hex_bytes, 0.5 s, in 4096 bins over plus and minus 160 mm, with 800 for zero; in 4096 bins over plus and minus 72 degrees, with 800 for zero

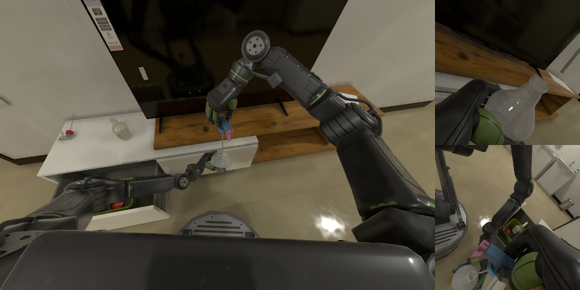R 16 364 346, 0 100 -1, -86 0 -50, 14, tips 16 31 125, 20 60 126, 4 60 125, -12 60 122, -27 57 109. L 22 648 345, 94 34 9, 10 0 -100, 71, tips 15 -4 125, 21 -91 126, 4 -88 125, -13 -88 122, -27 -90 109. Base. Camera 1140, 0 82 57, 100 0 0

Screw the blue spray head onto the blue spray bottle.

7D380880D7FF8017F1FFF8008008008008008008008008008008008008008008008008008008008008006AF800800800800800800800800800800800800800800800800800800
